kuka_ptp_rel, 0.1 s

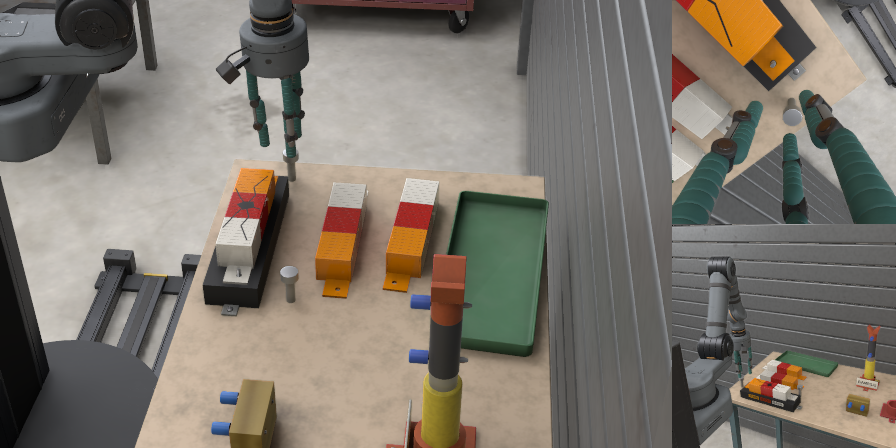R joints -10 -8 22 139 -6 20 -77, 460 104 95, 3 1 -100, -100 -1 -3, 47. Torso joints 727. Base. Camera 771 -1343 1084, -12 78 -62, 99 14 -2

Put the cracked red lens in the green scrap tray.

PTP_REL {A1 0.34, A2 0.20, A3 -1.23, A4 1.52, A5 -0.54, A6 -1.04, A7 0.48}
GRIP(85.0)
